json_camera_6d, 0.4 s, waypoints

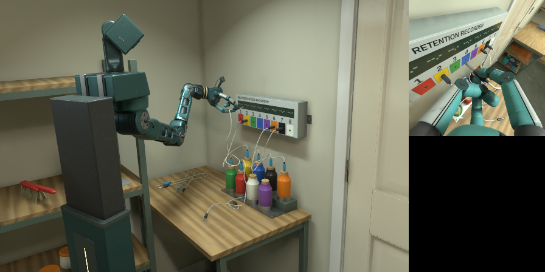R 150 -144 1685, 84 47 -25, -49 48 -73, 18, tips 0 29 106, 10 6 151, -10 6 151. Base. Camera 755, -5 -97 -25
{"arm": {"position": [0.150, -0.144, 1.685], "rotation": [0.223, -0.738, -0.637, -0.487, 0.482, -0.728], "gripper": 0.018, "thumb": [0.000, 0.029, 0.106], "index": [0.010, 0.006, 0.151], "middle": [-0.010, 0.006, 0.151]}, "base": [0.000, 0.000, 0.000]}

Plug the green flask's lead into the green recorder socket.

{"arm": {"position": [0.153, -0.071, 1.703], "rotation": [0.223, -0.736, -0.639, -0.487, 0.484, -0.727], "gripper": 0.018, "thumb": [0.000, 0.029, 0.107], "index": [-0.010, -0.006, 0.137], "middle": [0.010, -0.006, 0.137]}, "base": [0.000, 0.000, 0.000]}
